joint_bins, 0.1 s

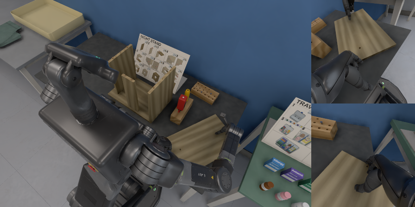R joints 32 42 -36 63 54 -45 34, 544 -373 25, -4 37 -93, 91 -36 -18, 52, tips 15 4 124, 12 99 123, 6 43 74, -10 40 66, -21 39 60. L joints 31 5 -90 99 12 -69 75, 202 -168 27, -32 -19 -93, -87 44 21, 56, tips 15 6 124, 12 -87 128, 6 -43 74, -10 -40 66, -21 -39 60. Torso joints 347. Base. Camera -104 -329 1050, 46 33 -83, 59 -80 0

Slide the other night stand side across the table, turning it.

126 130 129 130 130 128 127 99 128 128 128 128 128 128 128 128 128 128 128 128 128 128 128 127 129 128 130 126 126 130 194 128 128 128 129 126 127 128 128 128 128 128 128 128 128 128 128 128 128 128
